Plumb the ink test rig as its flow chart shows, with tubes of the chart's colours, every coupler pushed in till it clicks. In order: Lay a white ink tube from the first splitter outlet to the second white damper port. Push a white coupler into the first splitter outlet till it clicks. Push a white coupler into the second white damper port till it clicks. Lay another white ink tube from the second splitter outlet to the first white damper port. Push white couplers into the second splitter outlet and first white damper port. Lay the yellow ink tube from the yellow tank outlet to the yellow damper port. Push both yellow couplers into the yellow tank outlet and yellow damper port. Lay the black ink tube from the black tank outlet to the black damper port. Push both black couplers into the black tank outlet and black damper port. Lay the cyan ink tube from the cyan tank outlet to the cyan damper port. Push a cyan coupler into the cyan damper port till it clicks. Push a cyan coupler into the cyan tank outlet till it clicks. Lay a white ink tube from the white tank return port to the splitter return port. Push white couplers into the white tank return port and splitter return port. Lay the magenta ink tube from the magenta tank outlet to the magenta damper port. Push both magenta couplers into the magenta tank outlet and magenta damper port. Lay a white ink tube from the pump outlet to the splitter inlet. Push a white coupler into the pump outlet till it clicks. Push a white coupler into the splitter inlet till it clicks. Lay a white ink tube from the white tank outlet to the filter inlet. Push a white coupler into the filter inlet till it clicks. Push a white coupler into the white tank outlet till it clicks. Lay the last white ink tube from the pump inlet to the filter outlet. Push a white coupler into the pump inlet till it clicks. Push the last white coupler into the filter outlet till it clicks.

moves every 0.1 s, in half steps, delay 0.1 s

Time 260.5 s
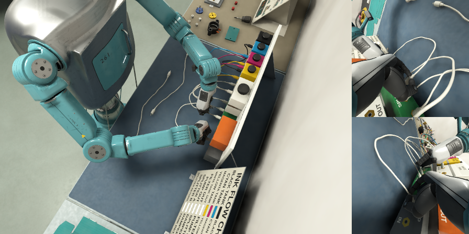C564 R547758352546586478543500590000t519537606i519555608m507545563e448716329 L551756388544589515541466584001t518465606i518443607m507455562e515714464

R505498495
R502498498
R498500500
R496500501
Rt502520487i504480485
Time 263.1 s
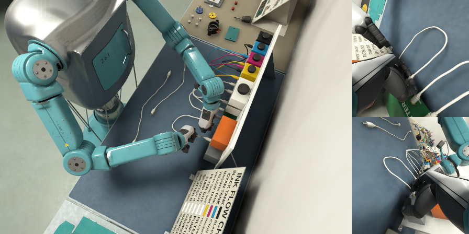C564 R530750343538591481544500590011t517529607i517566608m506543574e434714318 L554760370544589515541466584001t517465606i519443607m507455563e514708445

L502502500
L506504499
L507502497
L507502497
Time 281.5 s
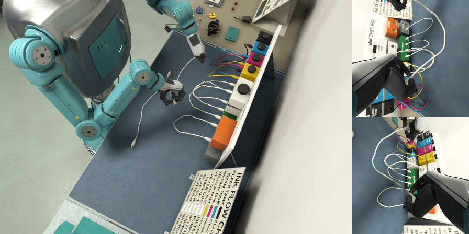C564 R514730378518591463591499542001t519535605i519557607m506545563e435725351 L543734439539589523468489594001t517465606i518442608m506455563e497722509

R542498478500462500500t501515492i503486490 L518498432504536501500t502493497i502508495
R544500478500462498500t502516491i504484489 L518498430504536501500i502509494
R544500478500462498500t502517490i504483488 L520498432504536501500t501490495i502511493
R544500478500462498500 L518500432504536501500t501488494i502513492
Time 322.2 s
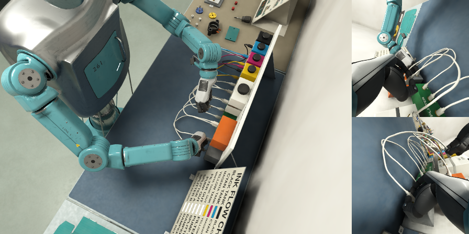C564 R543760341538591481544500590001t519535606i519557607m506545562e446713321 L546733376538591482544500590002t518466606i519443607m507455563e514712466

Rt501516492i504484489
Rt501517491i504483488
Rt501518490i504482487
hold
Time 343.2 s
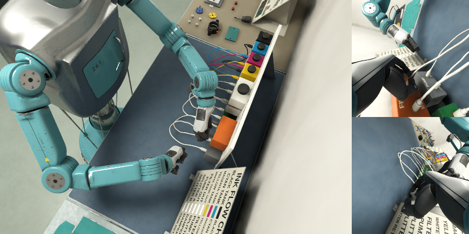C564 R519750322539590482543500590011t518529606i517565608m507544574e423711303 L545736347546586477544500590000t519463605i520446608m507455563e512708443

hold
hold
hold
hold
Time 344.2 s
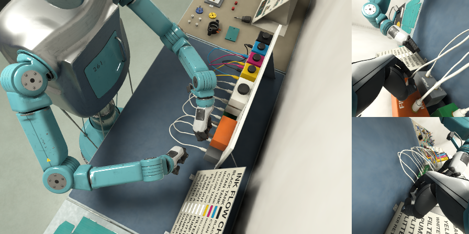C564 R520750322538590482543500590011t518529606i517565608m507544574e424711303 L545735347546586477543500590000t518463606i519446608m507455563e512709443

hold
Rt499496501i499504500 L496500501t503483489i504517487m500500501
R496498501 L493498503t501493497i501505494m500501505
R487494506t500496500 L485494508t500507500i499490498m500502508
R474486510i500501500 L474488512t499513501i498485499m499501506
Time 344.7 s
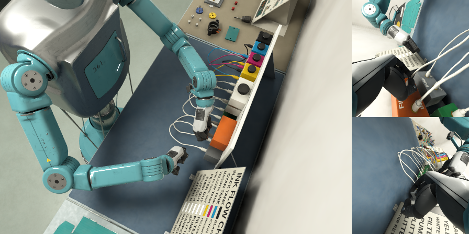C564 R520750322538590482543500590015t517526607i517568608m507544574e423711303 L545735347546586478543500590000t517463606i519446608m507456564e512709443

R455474518 L456480524t500514501i498485500
R441462518 L447474535t500509501i499492501m500499505
R437446505 L447468549t500503500
R441432488 L451464562
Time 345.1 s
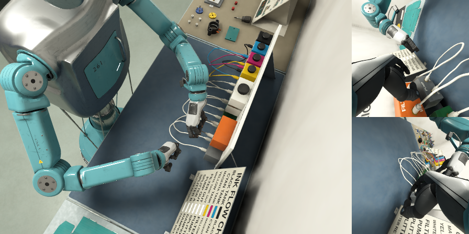C564 R511745325539590481543500590017t517524606i517569608m507544574e416710300 L536731352547586477543500590017t517476606i517430607m506457571e511712448

R447426476502500502500 L458462569
R449424473 L462460571
R451424473 L464462572
R453430475 L466464568
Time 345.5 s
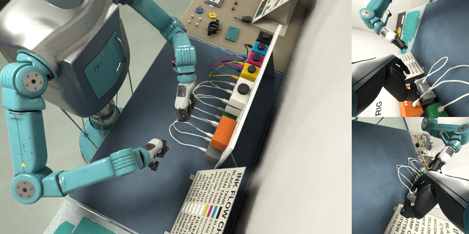C564 R499730321538591482543500590017t517524606i517569608m507544574e406702293 L527723365547585477543501590018t517476606i517430607m507456574e511714459

R463444479 L472470555
R474460486 L481478538
R487478492 L491488519
hold
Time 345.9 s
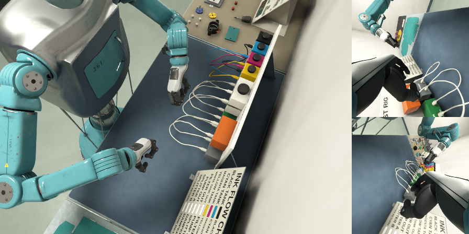C564 R491717317538591482543500590017t517524606i517569608m507544574e399694289 L521717377547585477543501590018t517476606i517430607m507456574e512714467

hold
hold
L500500500
hold
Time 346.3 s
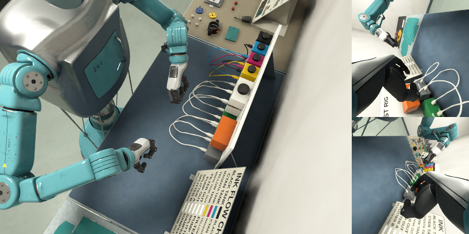C564 R491716316538591482543500590017t517524606i517569608m507544574e399693288 L521716378546586477543500590018t517476606i517430607m507456574e512714468

hold
hold
hold
hold
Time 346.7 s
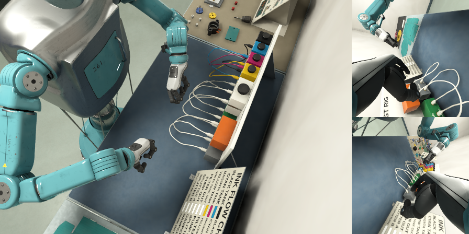C564 R491716316538591482543500590017t517524606i517569608m507544574e399693289 L520716378546586477543500590018t517476606i517430607m507456574e512714468

hold
hold
hold
hold
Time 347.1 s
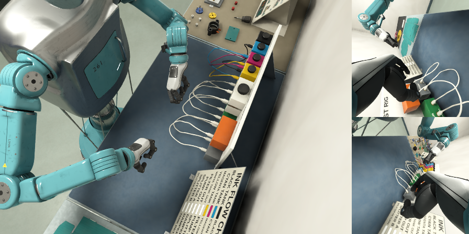C564 R491716316538591482543500590017t517524606i517569608m507544574e399693289 L520716378546586477543500590018t517476606i517430607m507456574e512714468

done
